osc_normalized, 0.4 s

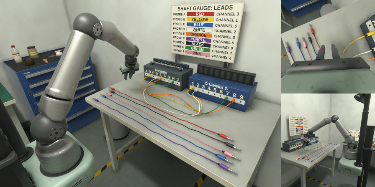R 612 232 109, 15 47 -87, 95 -30 0, 22. Base. Camera -68 -597 557, 60 64 -47, 70 -71 -7

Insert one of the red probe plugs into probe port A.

[-0.201, 0.498, -0.027, 0.000, -0.004, 0.377, 0.60, 0.000, 0.000, 0.000]
